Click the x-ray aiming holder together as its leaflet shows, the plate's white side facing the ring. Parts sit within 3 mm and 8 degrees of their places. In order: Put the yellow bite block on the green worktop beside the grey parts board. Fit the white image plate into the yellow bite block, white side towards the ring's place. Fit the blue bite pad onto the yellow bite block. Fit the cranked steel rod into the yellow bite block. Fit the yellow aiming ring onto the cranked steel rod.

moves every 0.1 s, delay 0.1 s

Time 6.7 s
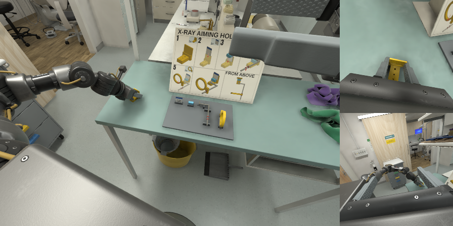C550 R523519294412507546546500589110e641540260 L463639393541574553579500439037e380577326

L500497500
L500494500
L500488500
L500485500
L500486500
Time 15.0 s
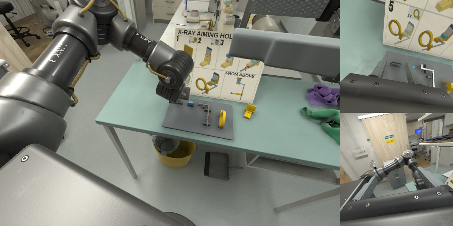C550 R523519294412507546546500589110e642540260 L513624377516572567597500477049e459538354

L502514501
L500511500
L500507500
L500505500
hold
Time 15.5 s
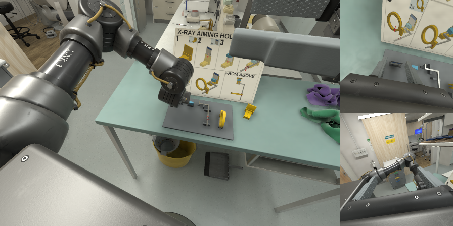C550 R523519294412507546546500589110e641540260 L514630378516572567597500477049e460543354

hold
L500499500500501500460
L500499500500501500460
L500499500500500500460
L500500500500500500468
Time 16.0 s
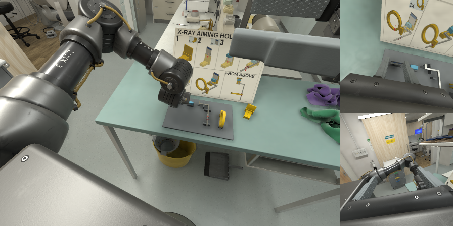C550 R523519294412507546546500589110e641540260 L514631378516572567597500477031e459544355

hold
hold
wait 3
L499495500
L500489499
L505481499501503498500
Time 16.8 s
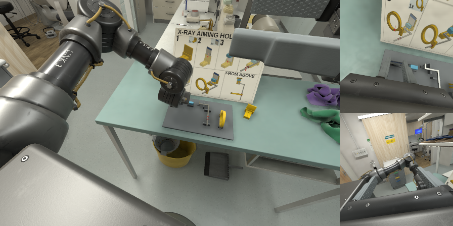C550 R523519294412507546546500589110e641540260 L514629378516572567597500477031e459543354

L513478498502508496500
L529478496503512493500e492490499
L544482493503514493500e502496499
L554488490503513494500e516501498
L556494489502510496500
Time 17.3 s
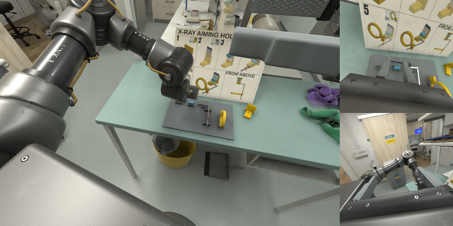C550 R523519294412507546546500589110e642540260 L528619376533568566592493461031e457538354

L557499488500508499500
L556500488499506501500
L555500488499504502500
L553500488499502503500
L554500488498501504500e552501479
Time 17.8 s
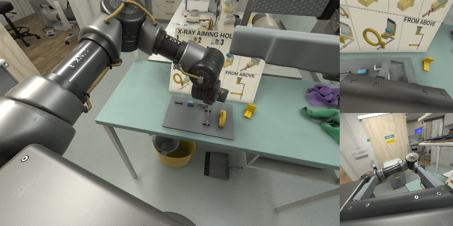C550 R523519294412507546546500589110e642540260 L556619370540568561587493451031e476541350

L554499489497500505500e552501475
L554499490498500505500e552503471
L553501491498500505500
L550504492499501504500
L544507494499502503500
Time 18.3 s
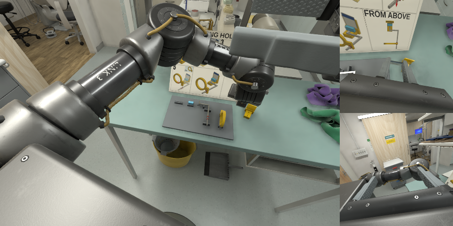C550 R523519294412507546546500589110e641540260 L584619365534574558587499451031e502543337

L530513496499503501500
L517516498
L506515500
L501510501
hold
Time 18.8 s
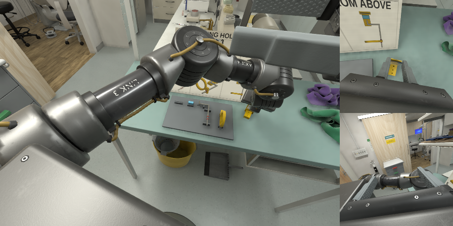C550 R523519294412507546546500589110e641540260 L595626363535575556586499448031e514550327

hold
hold
hold
hold
L500500500
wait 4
L500500500501500500500
L500500501
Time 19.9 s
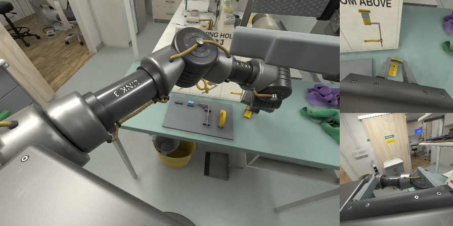C550 R523519294412507546546500589110e641540260 L595626364535575556586499448031e514551327

L501500501502501499500
hold
L500500501502500499500
L501500501502500499500
hold
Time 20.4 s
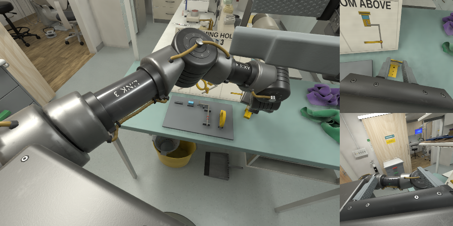C550 R523519294412507546546500589110e641540260 L596627364536573559585500448031e514551328

L501499501501500499500
L501499501502500499500
L500500501502500499500
L500501500502501499500
L500501501
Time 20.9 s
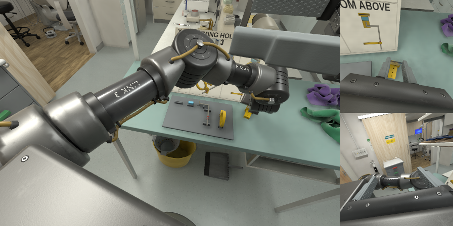C550 R523519294412507546546500589110e641540260 L596627365537570560585500447031e514552327

L500502501501500499500
L500504500
L500505499
L500506499
L500506500
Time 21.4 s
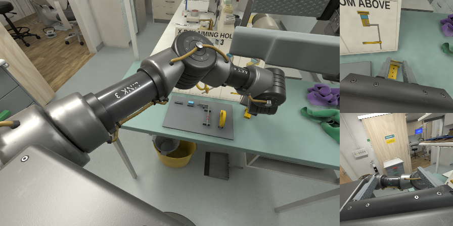C550 R523519294412507546546500589110e641540260 L596628365538569561585500447031e514553328

L500505500
L500503500
hold
L500500500
hold
hold
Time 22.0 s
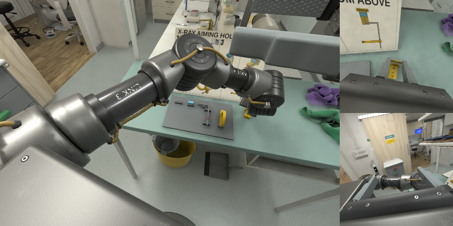C550 R523519294412507546546500589110e642540260 L596629365538569561585500447031e514554328

hold
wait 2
L500500500500500500515
L500500500500500500509
hold
hold
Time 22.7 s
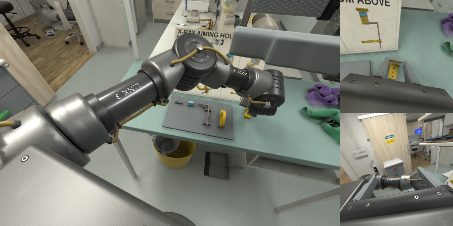C550 R523519294412507546546500589110e641540260 L596629365538569561585500447044e514554328

L499497500
L499492499
L497484499
L492477498500498500500
L481472500499496500500
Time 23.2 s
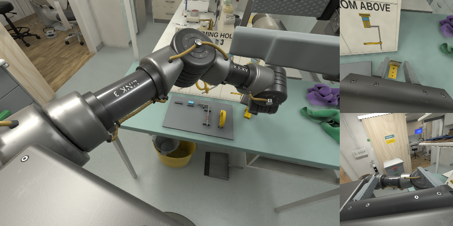C550 R523519294412507546546500589110e641540260 L596626364538569561585500447040e513552328

L466473502499494501503
L453479506498493501500
L447487508498493501500
L444492510498493501500e466485522
L445496509499493501500e468482517
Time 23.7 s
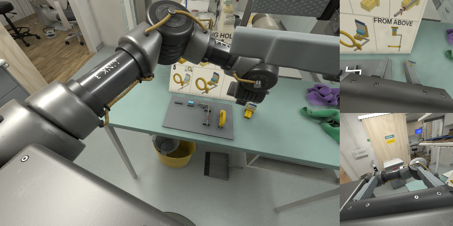C550 R523519294412507546546500589110e642540260 L576615366531571563590499456043e502541337

L444498509499493501500e468478514
L443501509498493501500e468478512
L443503510498493501500e469479510
L443506510498493502500e468487511
L445511509498493502500e468496512
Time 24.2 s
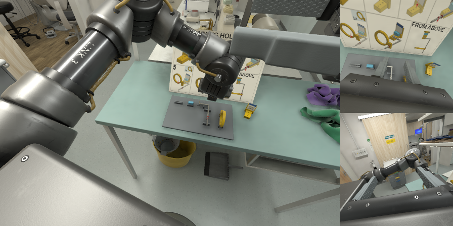C550 R523519294412507546546500589110e641540260 L547614371523572565594499467043e486532344

L452517508498493501500e472505512
L463521506498494501500
L478523504499496501500
L490521502499497501500
L497514500
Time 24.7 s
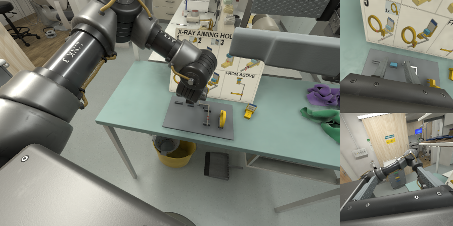C550 R523519294412507546546500589110e642540260 L529624374516574565597500476043e474534350

L499507499
hold
L500500500
hold
hold
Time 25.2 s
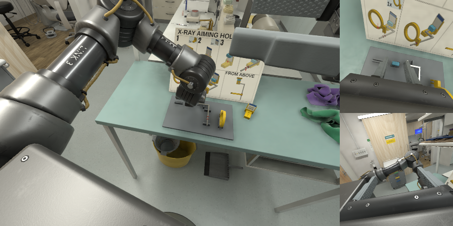C550 R523519294412507546546500589110e642540260 L528626375515575565597500477043e474537350

hold
L501504501
L501509502
L501514502
L501516501
L501514501
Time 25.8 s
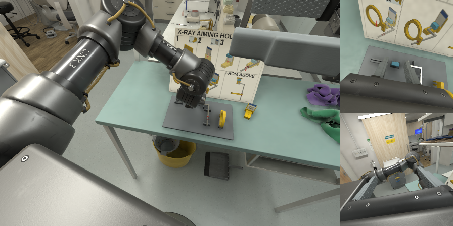C550 R523519294412507546546500589110e642540260 L529630375515575565597500477043e475540350

L500510500
L500507499
L500505499
L500502500
hold
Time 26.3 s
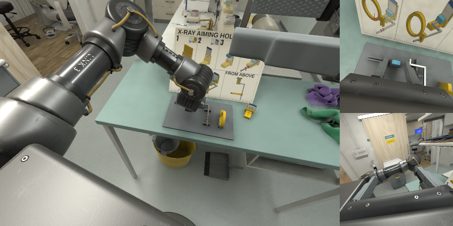C550 R523519294412507546546500589110e641540260 L529635375515575565597500477043e476544351

L500500500500500500460
L500500500500500500460
L500500500500500500460
L499500500500500500471
hold
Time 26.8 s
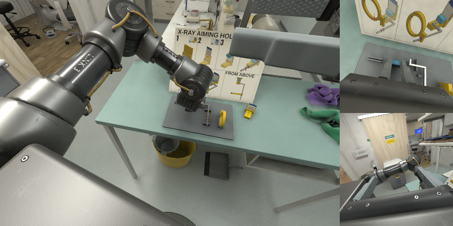C550 R523519294412507546546500589110e641540260 L529635375515575565597500477023e476544351

hold
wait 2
L500494500
L502487500500501500500
L510479499501504499500
L521477497501508499500e502482496
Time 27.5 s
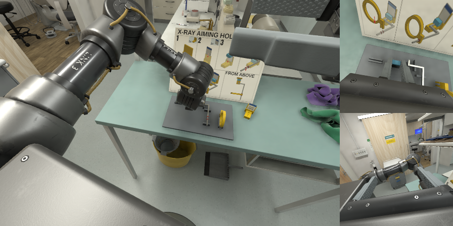C550 R523519294412507546546500589110e641540260 L529632375516575565597500476023e475543351

L538482494501511499500
L553489492501513500500
L560496490501511500500
L560499489500509500500
L560500487500507500500e540506481
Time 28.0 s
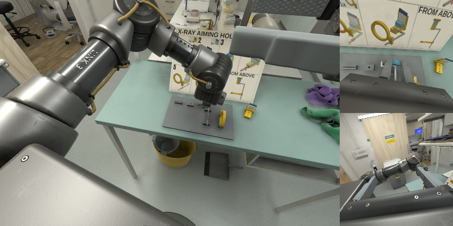C550 R523519294412507546546500589110e641540260 L552625372528574562591500459023e483539347

L559498486500506500500e542506478
L558497485500505500500e541506475
L557498485499504500500
L554503487499505500500
L548508489499505500500
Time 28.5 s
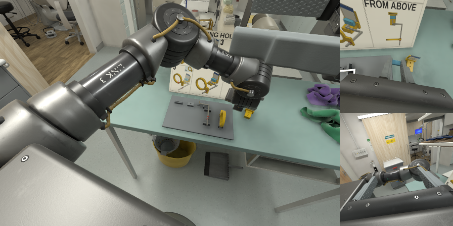C550 R523519294412507546546500589110e641540260 L582625365533575558587500450023e504542335

L533514493500504499500
L519518496500503499500e510524493
L506516499
L500511500
L499505500
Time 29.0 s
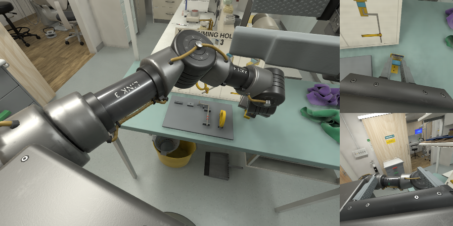C550 R523519294412507546546500589110e641540260 L594632362536575556584500446023e514552328

hold
hold
L500500500
hold
hold
hold
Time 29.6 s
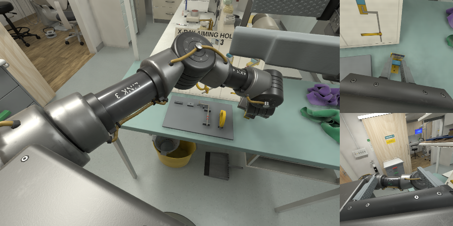C550 R523519294412507546546500589110e641540260 L594633362536575556584500446023e514553328

hold
L500500500
L501501502501499500500
L502502503
L502503503500498500500
L500503502
L500504501
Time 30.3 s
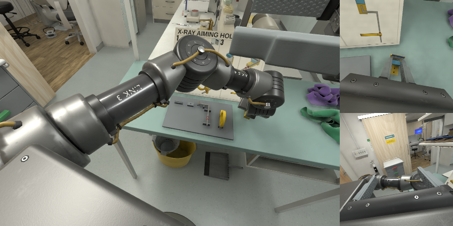C550 R523519294412507546546500589110e641540260 L595634363535575556585500447023e515555327

L499505501
L500505500
L500505499e498509502
L500506499e498510503
L499505500e497509503
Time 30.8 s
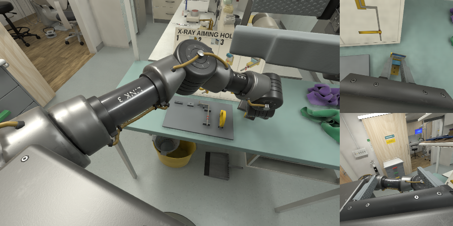C550 R523519294412507546546500589110e641539260 L595636363535575557585500448023e515557327

hold
L500500500
hold
hold
hold
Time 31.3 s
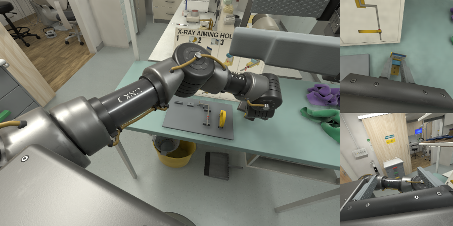C550 R523519294412507546546500589110e641540260 L595636363535575557585500448023e514559328

hold
hold
L499500501500500500514
L499500501500500500509
hold
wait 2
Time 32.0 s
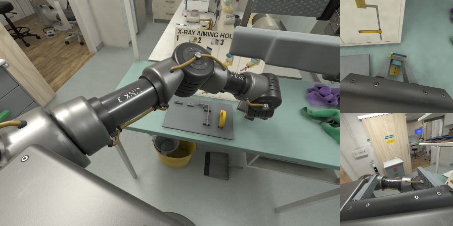C550 R523519294412507546546500589110e641540260 L595636363535575557585500448032e514559328

hold
R501502501500500500460 L500497499
R504505502499500499460 L500492499
R509510504498500497460 L499485499500502500500
R515515506497501495460 L497480498500506500500
R520521509497501494460 L493476498500511500491e480476518
R525527512496501492460 L486475501500516500500e467470525
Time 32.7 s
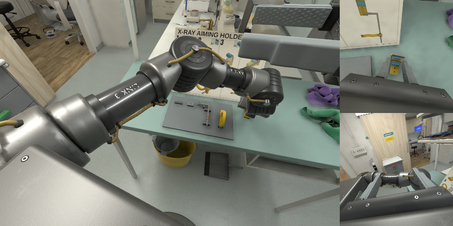C550 R526522295412510546546501589086e643542257 L594632363536575556584500446032e512555330

R529532515495501491460 L478477503500519500500
R530533515495501490460 L472481506500520499500
R531534515494501490465 L469485507500520499500
R531533514494501490500 L467489507500520499500
R531533514494501491500 L467491507500520500500
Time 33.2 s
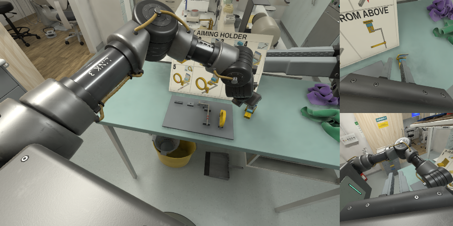C550 R542538303416528546548501588007e650549248 L583620364553574542562500422023e491542344

R531532514495501491500 L467493507500520500500
R531533514495501490500 L467494507500521499500
R532533514495501490500 L465495508499521499500
R531533514495501490500 L465496508499520500500
R531532514495501490500 L465498508500520500500
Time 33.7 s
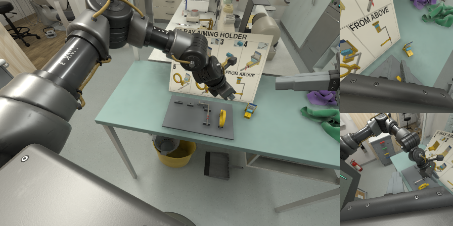C550 R558555310423546544550501587000e652553242 L567616368565573521531500405023e464539353

R532533514494502490500 L466501507500520499500e463499503
R532532514494502490500 L466504507500520499500e468501502
R531531513495501490500 L468508507500519500500
R529529512495501491500 L472513506500519500500
R525526511496501492500 L479518503500516500500
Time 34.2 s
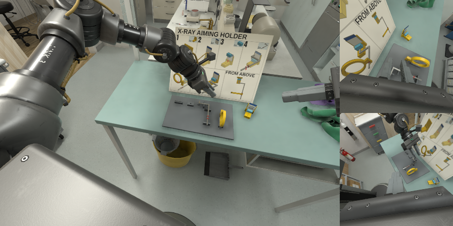C550 R574571317432562540551501586000e653553241 L549617372569573498497501400023e447540355

R520520509497501493500 L489519501500512500500
R515515506498501495500 L496515500500508500500
R509509503498501497500 L499511499499505500500
R505505501 L500506499
L500503500500500500500
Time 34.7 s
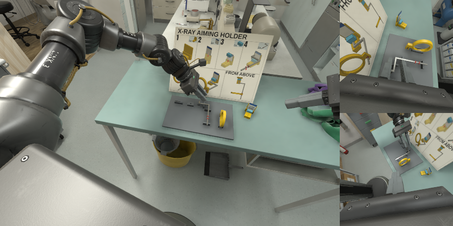C550 R584581321439570537552500585000e652553243 L543625372567573484477500403023e446545355

hold
hold
hold
L501504499
L502508499
L502513500
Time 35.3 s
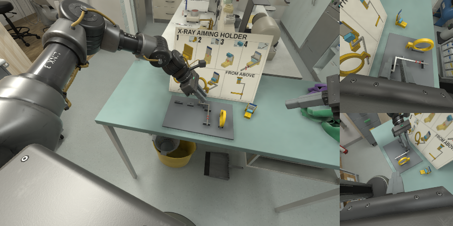C550 R584582321440571537553500585000e652552243 L544626372567573484477500403023e446546356

L502515501
L501515500
L500512499
L500507500
L500504500
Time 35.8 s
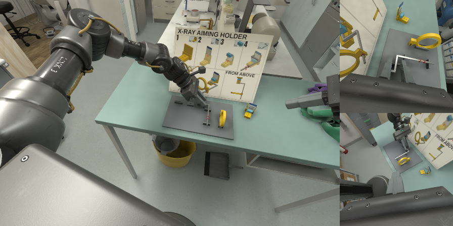C550 R584582321440571537553500585000e652552243 L544633372567573484477500403023e448551356

L500502500
hold
L500500500500500500477
hold
hold
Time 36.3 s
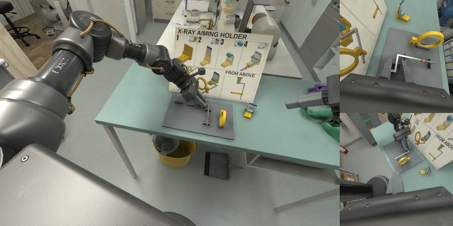C550 R584582321440571537553500585000e652552243 L544634372567573484477500403023e448552356

hold
hold
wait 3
R501503503 L500494500
R504506507 L500488500499500499500
R508511514 L502481499495500498500
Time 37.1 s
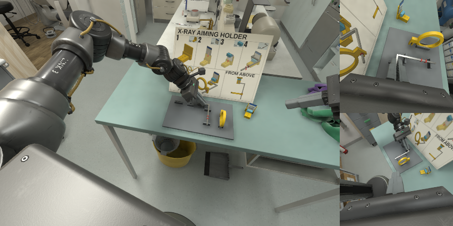C550 R584582321440571537553500585000e652553243 L544634372567573484477500403004e448551356

R511515519 L507477496491502497500
R516521526 L520472492487504496500
R520523531 L534470487486506496500
R523524534 L545475483490507497500
R524524535 L551483480496507498500
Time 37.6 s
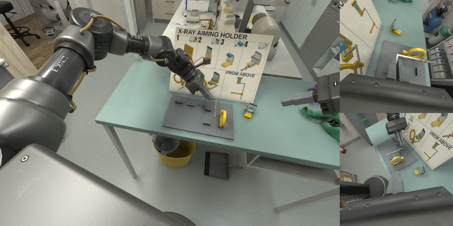C550 R591590332440571537552501585000e650556249 L552622369569565470472486405004e453550356

R523524534 L553492477503508499500
R522524533 L552499477507509501500
R520525533 L551505478510509502500
R519528533 L551512478512508502500
R514530530 L546519481511508501500
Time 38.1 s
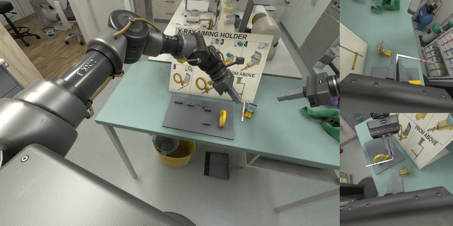C550 R602603349439571536552501585000e642557262 L578618358564567462458489410004e479550350

R509530525 L538524485508507501500
R502526517 L524526491505505501500
R498521511 L512524495503504500500
R496514505 L504517498
R497508503 L500510499
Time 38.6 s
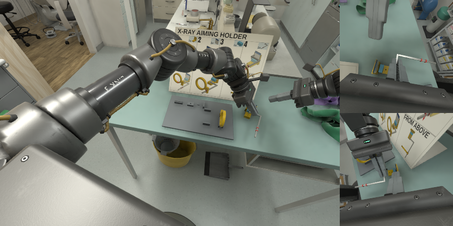C550 R606617360439571537552501585000e631559273 L594630351558573464448499415004e499557340

hold
L499501500
L500500500
hold
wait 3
L500500501
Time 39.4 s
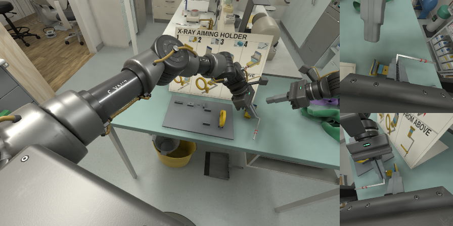C550 R605619361440571537553500585000e631561274 L595632351558573464447500415004e500560339

L501501503
L502501503
L503501504501499500500
L503501504
L503502504
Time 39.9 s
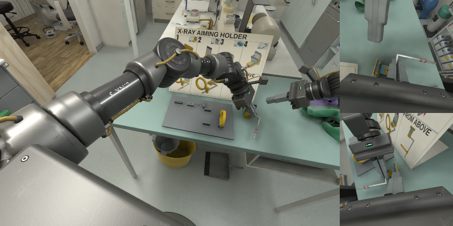C550 R605619361440571537553500585000e631561274 L596633353559573465448501415004e501561338

L502503502
L501504501
L500505500
L499505500
L499505500
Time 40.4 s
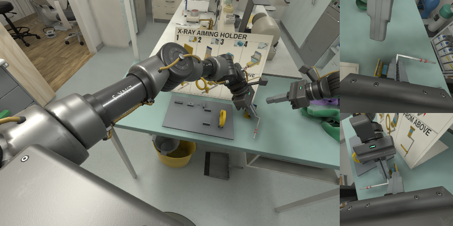C550 R605619361440571537553500585000e631561274 L597635354559573465448501414004e503563337

L500504500
L500504500
L500505500
L500504500
hold
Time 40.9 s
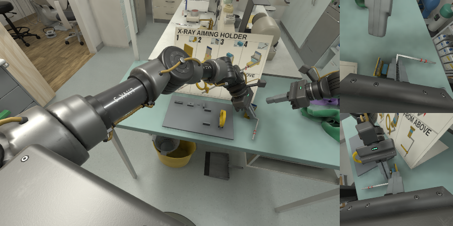C550 R605619361440571537553500585000e631561274 L597637354559573465448501414004e504565336

hold
R496502502 L500501500
R492503505
R486504508
R484503509
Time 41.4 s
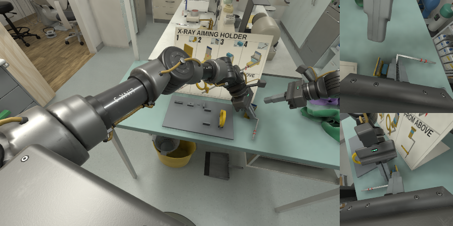C550 R603619362440571537553500585000e630561275 L596637354559573465448501414004e504565336

R481503510
R483504510
R486508509500499500500
R490511506
R494512504
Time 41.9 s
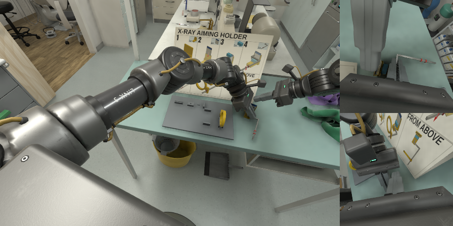C550 R595622367439571536552500586000e625563279 L597637354559573465448501414004e504565336

R498511501
R500508500
R500505500
R500503500
hold
hold
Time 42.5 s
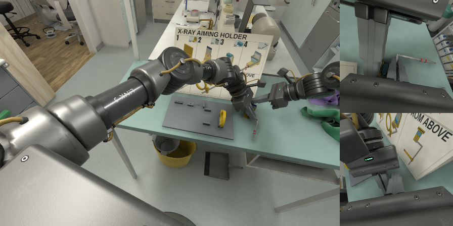C550 R594626368439571537552500586000e623565281 L597637354559573465448501414004e504566336

L500501500501500501515
L500501500501500501512
hold
L500500500500500500500
R500503500 L500496501
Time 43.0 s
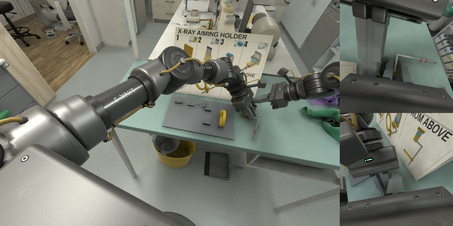C550 R594626368439570537552500586000e623565281 L597637354558574466448501414016e504565336

R500504500 L499490501
R500505500 L498485501500497500500
R500506500 L495482500501493501500
L490484499501488502512
L486488497501484503500
